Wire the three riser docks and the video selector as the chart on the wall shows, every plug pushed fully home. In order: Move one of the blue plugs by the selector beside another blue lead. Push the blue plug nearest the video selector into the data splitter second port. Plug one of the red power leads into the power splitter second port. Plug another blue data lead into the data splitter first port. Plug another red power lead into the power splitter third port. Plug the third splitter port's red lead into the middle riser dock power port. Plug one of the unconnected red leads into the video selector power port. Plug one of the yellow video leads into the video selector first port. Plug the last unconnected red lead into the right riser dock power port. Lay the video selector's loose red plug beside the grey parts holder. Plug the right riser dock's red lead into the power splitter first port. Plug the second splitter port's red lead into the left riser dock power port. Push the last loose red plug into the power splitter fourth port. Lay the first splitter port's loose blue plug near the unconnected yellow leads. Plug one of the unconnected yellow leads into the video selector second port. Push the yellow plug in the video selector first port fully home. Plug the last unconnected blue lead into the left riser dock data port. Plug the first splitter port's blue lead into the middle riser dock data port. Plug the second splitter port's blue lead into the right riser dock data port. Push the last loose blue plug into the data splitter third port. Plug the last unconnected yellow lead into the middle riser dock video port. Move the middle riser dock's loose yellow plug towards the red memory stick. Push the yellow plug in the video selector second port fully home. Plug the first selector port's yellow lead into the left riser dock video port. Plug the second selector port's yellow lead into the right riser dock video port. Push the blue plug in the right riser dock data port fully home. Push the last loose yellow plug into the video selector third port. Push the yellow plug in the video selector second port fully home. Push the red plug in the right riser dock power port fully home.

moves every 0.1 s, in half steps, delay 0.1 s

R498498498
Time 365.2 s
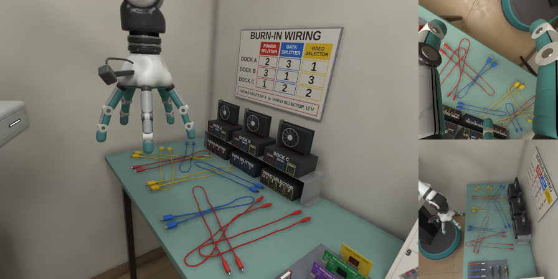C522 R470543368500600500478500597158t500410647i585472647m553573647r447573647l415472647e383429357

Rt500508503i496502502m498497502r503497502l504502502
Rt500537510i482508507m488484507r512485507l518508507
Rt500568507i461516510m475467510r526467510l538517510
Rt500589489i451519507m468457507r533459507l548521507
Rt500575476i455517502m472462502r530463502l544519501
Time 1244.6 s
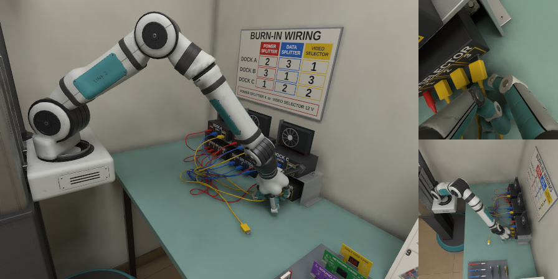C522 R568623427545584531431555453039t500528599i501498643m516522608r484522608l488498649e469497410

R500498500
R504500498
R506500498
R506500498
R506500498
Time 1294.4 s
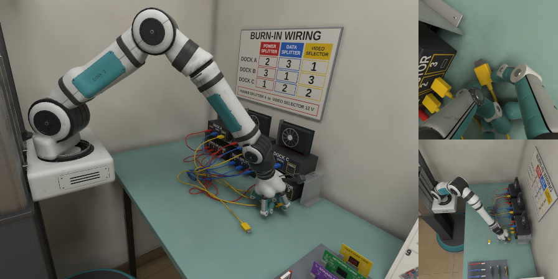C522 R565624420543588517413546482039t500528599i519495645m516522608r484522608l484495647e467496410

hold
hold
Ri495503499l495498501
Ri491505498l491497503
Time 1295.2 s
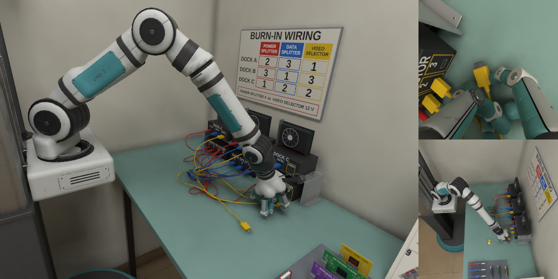C522 R565624420544588517413546482039t500528599i511499645m516522608r484522608l476492648e467496410

Ri508495502l509503497
Ri481503487l510503499
Ri479504487l519506490
Rl519506489
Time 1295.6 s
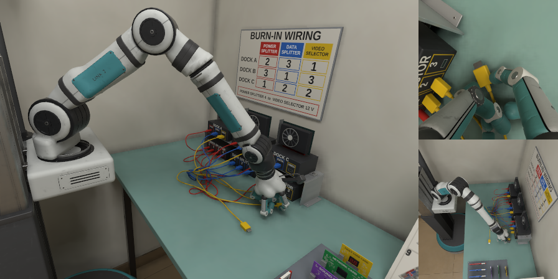C522 R566624420544588517413546482039t500528600i510498644m516522608r484522608l479494649e467495410

Ri483503489l521505489
Ri482501489l519504490
hold
Ri482500489
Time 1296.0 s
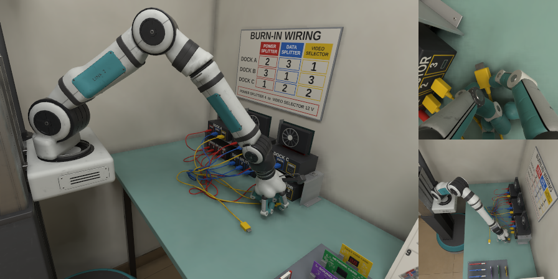C522 R566624420544588517413546482039t500528599i511501644m516522608r484522608l480495648e467495410

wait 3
R498492500
R500486500500498500500
R502486504500486498500
R505492508500474496500
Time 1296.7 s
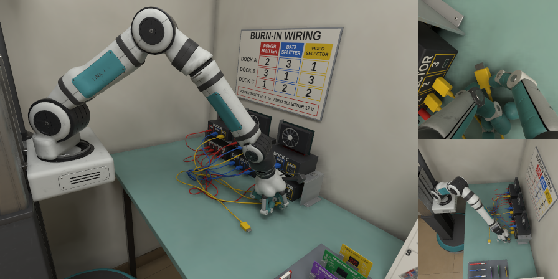C522 R566623420543588518414546480039t500528600i511501644m516522608r484522608l480495648e467495410

R507496509502470496500
R507496509502468496500
R505496508502468496500
R505496508502468496500
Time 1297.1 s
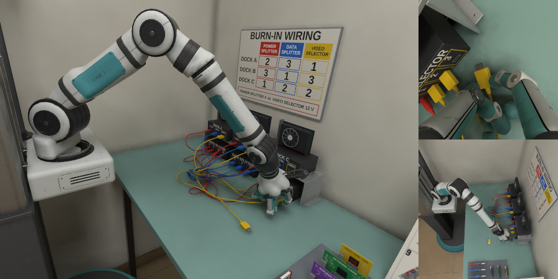C522 R567622422540587528422549461039t500528599i511501644m516522608r484522608l480496648e468497408

R507496507502468494500
R507496509502468494500
R505498510502468496500
R505496508502470496500
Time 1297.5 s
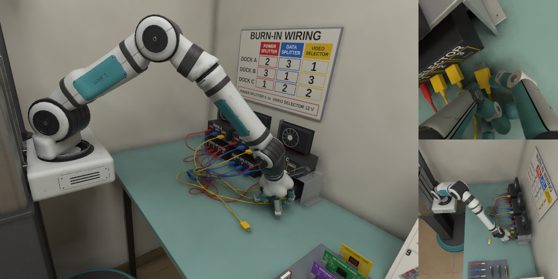C522 R569622425536585538436552444039t500528600i510501644m516522608r484522608l480495648e471501406

R502498504500482498500
hold
hold
hold
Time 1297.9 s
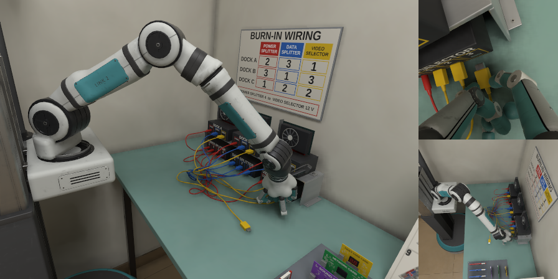C522 R569622425532585542443552437039t500528599i511501644m516522608r484522608l480495648e472502406

R502498504506500500500
R509498509510500501500
R509500509
R506498506
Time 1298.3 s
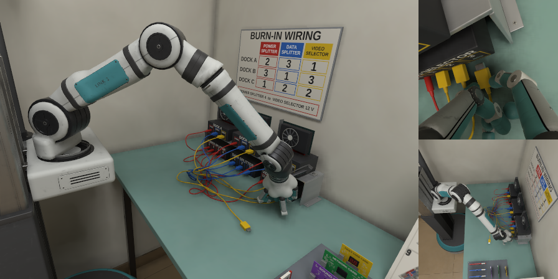C522 R571622427531583545442555439039t500528600i510501644m516522608r484522608l480495648e473504405

R502496504
hold
R498498500
hold
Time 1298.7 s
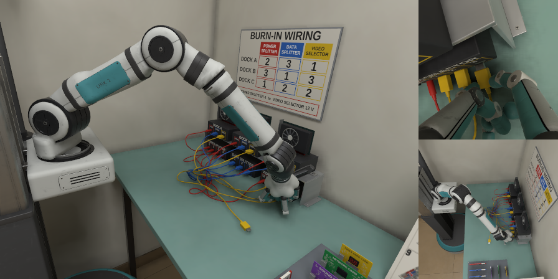C522 R572622427531583545442555439039t500528599i510501644m516522608r484522608l480495648e473504405

hold
R500500500
R502500500
hold
R500498502
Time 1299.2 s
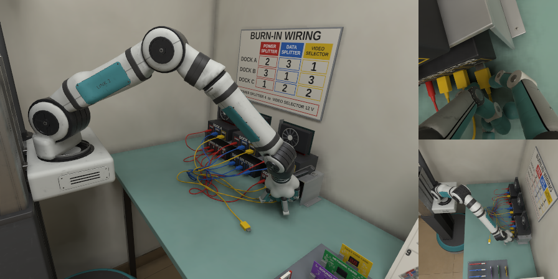C522 R572622427531583545442555439039t500528600i510501644m516522608r484522608l480496648e474505405

R500498502
hold
R500498500
R500498502
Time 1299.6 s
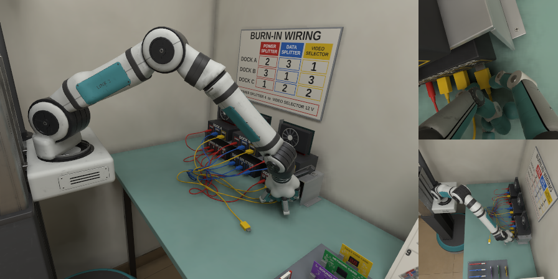C522 R572622428531583545442555439039t500528599i510502644m516522608r484522608l479496648e474505406

R500498502
R500498502
R502498502
R502498504
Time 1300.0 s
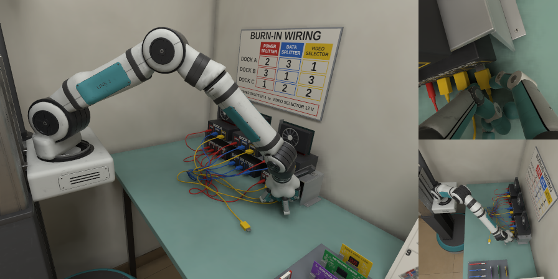C522 R573622428531583545442555439039t500528600i510502644m516522608r484522608l479497648e474505406

hold
hold
hold
R500496502502502500500
R502494502504502498500
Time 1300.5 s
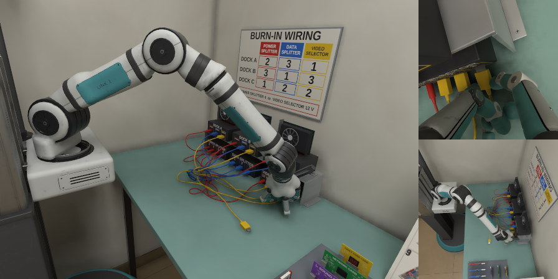C522 R573622428531583546442555440039t500528599i510503643m516522608r484522608l479497648e474506406

R502492502504500496500
R504492502504500496500
R504494504
R506496506502500498500
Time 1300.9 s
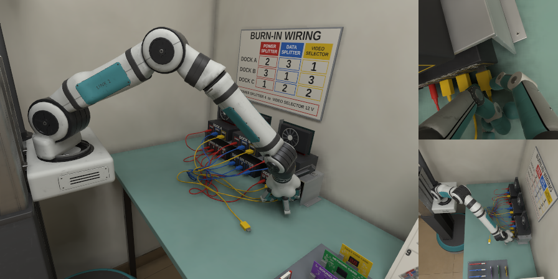C522 R573621428533581547443558441039t500528599i509504643m516522608r484522608l479499648e474505405

R507496507502500498500
R507496507502500498500
hold
hold
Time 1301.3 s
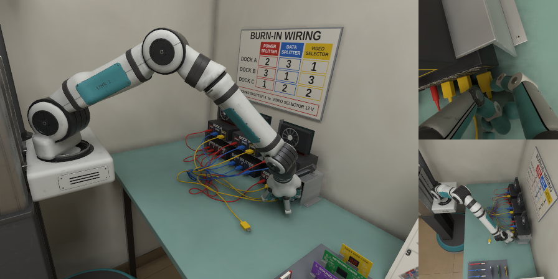C522 R574621429534581548444558442039t500528599i509506642m516522608r484522608l478501648e474506405

hold
R504496506
R502496504
R498498500
R496498498
R494498498
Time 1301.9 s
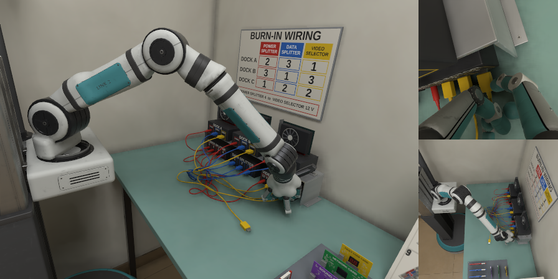C522 R574621429534581548444559442039t500528600i509505643m516522608r484522608l478500648e474505405

hold
R496498500
hold
hold
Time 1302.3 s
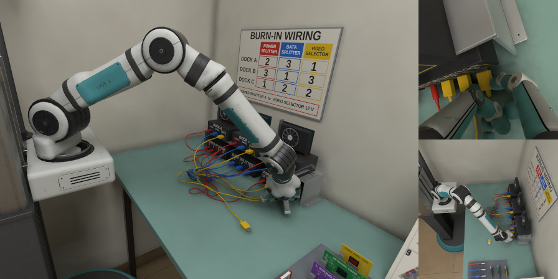C522 R573621428534581548444559442039t500528599i510504643m516522608r484522608l479498648e474505405

hold
hold
hold
hold
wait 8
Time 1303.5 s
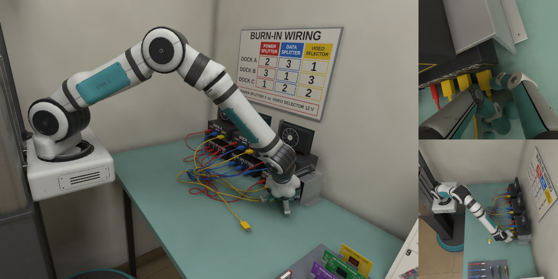C522 R573621428534581548444559442039t500528600i510504643m516522608r484522608l479498648e474505405

hold
hold
hold
hold
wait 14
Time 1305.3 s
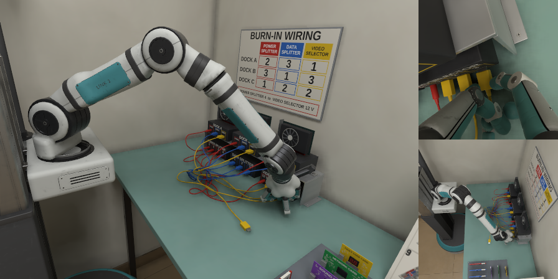C522 R573621428534581548444559442039t500528600i510504643m516522608r484522608l479498648e474505405

hold
hold
hold
hold
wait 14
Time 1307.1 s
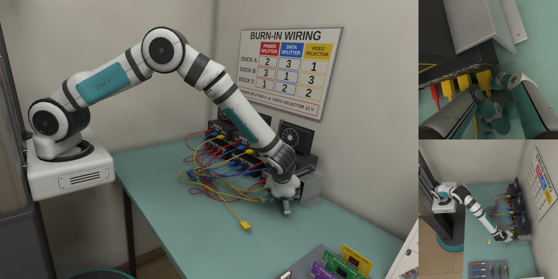C522 R573621428534581548444559442039t500528600i510504643m516522608r484522608l479498648e474505405

hold
hold
hold
hold
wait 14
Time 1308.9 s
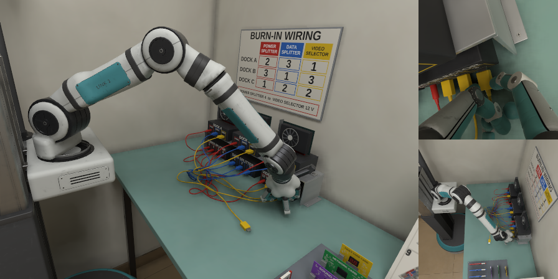C522 R573621428534581548444559442039t500528600i510504643m516522608r484522608l479498648e474505405

Ri498498497l502499498
Ri509497500l492497500
Rl490497500
Ri509497500l489497500
Ri505497501l496497501
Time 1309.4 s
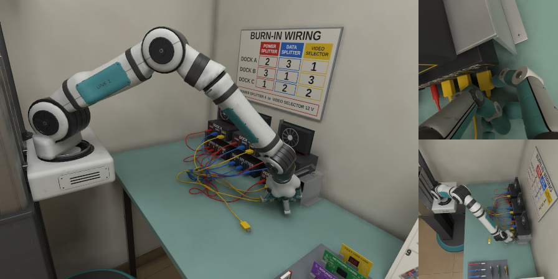C522 R574621428534581548444559442039t500528600i518501643m516522608r484522608l473495647e474505405

Ri500498501l499498502
Ri498499501l503498502
Rl506500502
R498498500l507501501
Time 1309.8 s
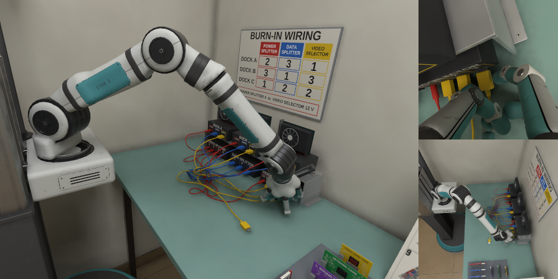C522 R573621428534581548444559442039t500528599i518499644m516522608r484522608l475493649e474505405

Ri499500501l503501499
Ri499498502l499499498
Rl493497499
Rl496499498
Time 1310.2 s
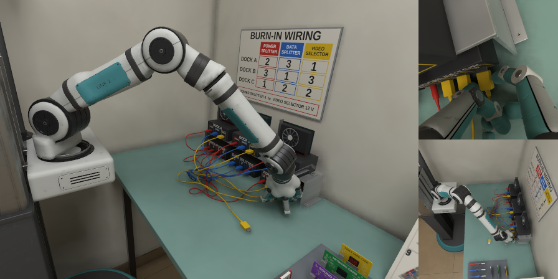C522 R573621428534581548444559442039t500528600i517497646m516522608r484522608l476493648e474505405

Ri499499501l499499499
Ri499499501
R496494500i499499501
R496490498500502500500i499499500
R490492497498510498500
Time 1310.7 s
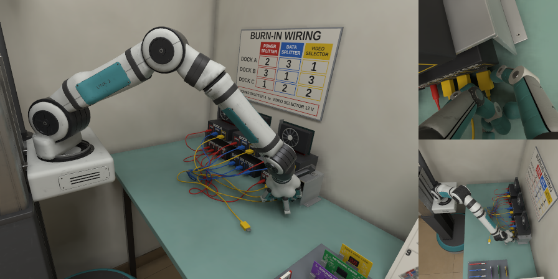C522 R573620428534581548444559442039t500528599i516496647m516522608r484522608l475492647e473504405

R486496495494518498500
R482498495492522499500
R479502494490522499500
R480506496492522499500
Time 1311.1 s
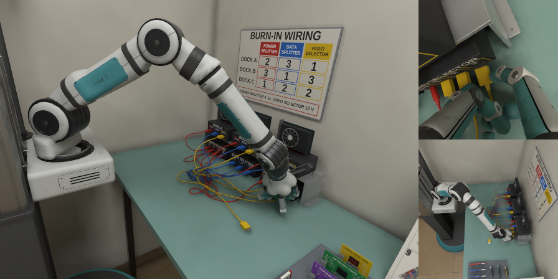C522 R571620427541582540437557448039t500528600i516495647m516522608r484522608l475492647e470499407

R482506499492520499500
R488506503
R496504502498504500500
hold
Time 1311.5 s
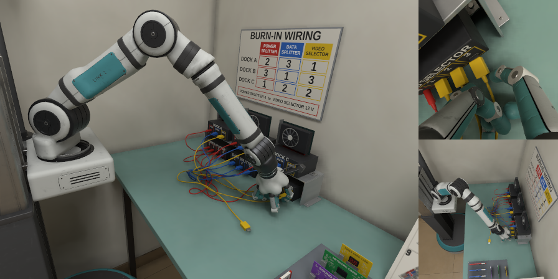C522 R568622427545584531431555452039t500528599i515495646m516522608r484522608l475492647e468497410

hold
hold
Ri498500500l509503500
hold
Rl509503500
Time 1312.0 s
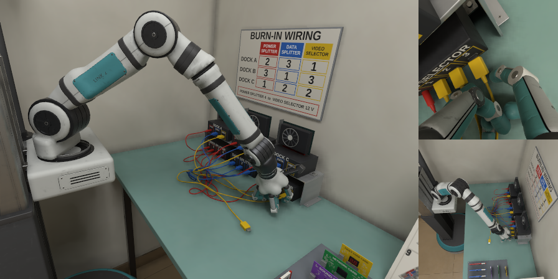C522 R568622427545584531431555453039t500528600i515495647m516522608r484522608l478493647e468497410

Rl506502500
hold
hold
hold
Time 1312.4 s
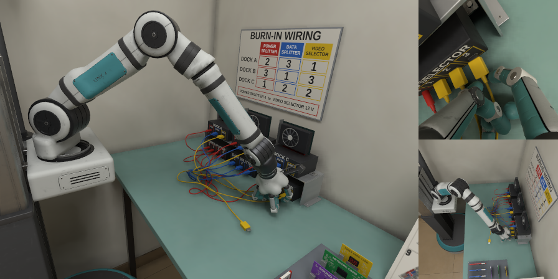C522 R568622427545584531431555453039t500528599i514496646m516522608r484522608l486496647e468497410

hold
hold
R496500502
R496502502
R498502502
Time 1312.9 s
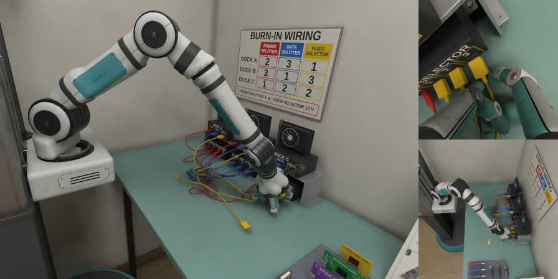C522 R568623427545584531431555453039t500528600i514496646m516522608r484522608l486496647e468497410

R502500502
hold
hold
hold
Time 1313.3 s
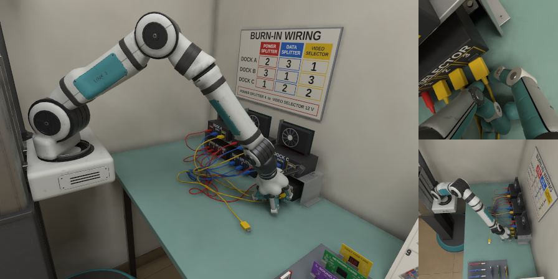C522 R568623427545584531431555453039t500528599i514496646m516522608r484522608l486496647e469498410

hold
Ri498501500l502500500
hold
hold
hold
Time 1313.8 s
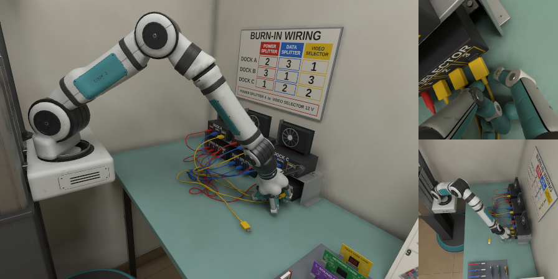C522 R568623427545584531431555453039t500528600i512496647m516522608r484522608l488496647e469498410

hold
hold
R498498500
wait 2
R498498500500508500500
R498498500500514500500
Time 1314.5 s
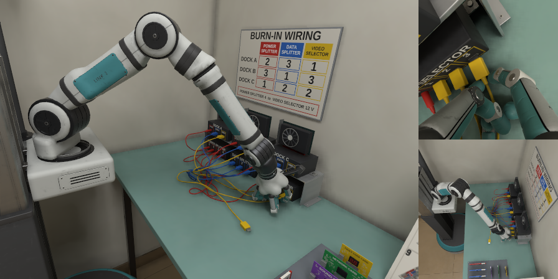C522 R568623427546584530430555454039t500528600i512496647m516522608r484522608l488496647e469497410

hold
hold
hold
Ri492502497l508503497
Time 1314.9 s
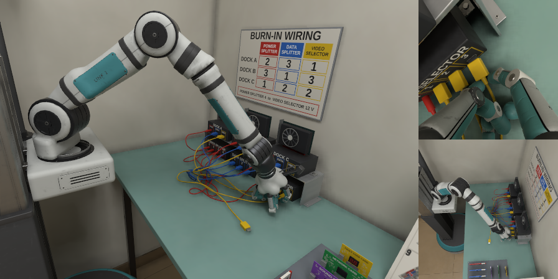C522 R568623427547584528428555457039t500528599i512496647m516522608r484522608l488496647e468497411

hold
Ri494502498l511504495
Ri491502496l515504492
Ri487503494l517504490
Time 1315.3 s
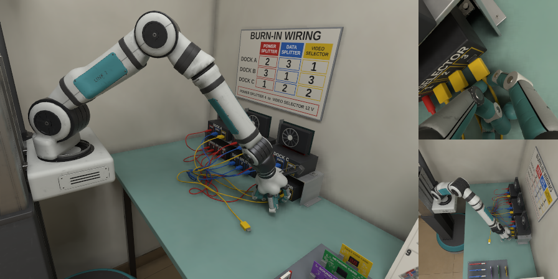C522 R568623427547584528428555457039t500528600i509498646m516522608r484522608l491498647e468497411

Ri485502492l519504488
Ri483502490l519503487
Ri481501487
Ri480500487l520501487
hold
R498498500
hold
